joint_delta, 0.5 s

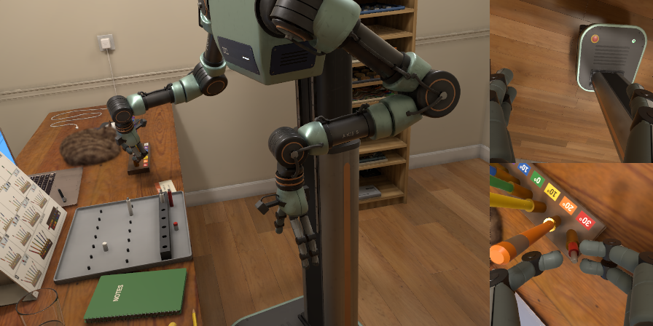R joints -8 37 94 10 -93 -115, 354 -547 824, -11 -46 -88, -49 80 -36, 17, tips 0 -17 129, 12 16 130, -12 16 131. L joints -57 14 141 8 -83 101, 130 260 841, 0 0 -100, 0 -100 0, 126, tips 0 75 145, 12 -74 147, -12 -74 147. Torso joints 788. Base. Camera 514 1046 1429, -31 -86 -40, -92 38 -9

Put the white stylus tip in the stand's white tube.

R502468660544353665500t500501501i500501500m500500500 L500501500501500501500 B500500500
